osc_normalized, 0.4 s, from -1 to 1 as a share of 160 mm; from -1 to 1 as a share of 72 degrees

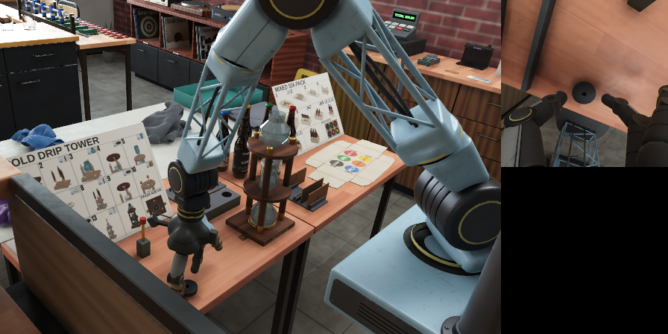R 513 267 46, 0 1 -100, 44 -90 -1, 62, tips 0 -44 175, 30 124 157, 0 42 178, -30 124 157. Base. Camera -95 791 772, 58 -67 -46, -72 -69 10

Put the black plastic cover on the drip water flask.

[0.001, 0.003, -0.122, 0.000, 0.000, 0.000, 0.35, 0.000, 0.043, 0.000, 0.000, 0.000, 0.000, 0.000, -0.044, 0.000, 0.000, 0.000, 0.000, 0.000, 0.000, 0.000]
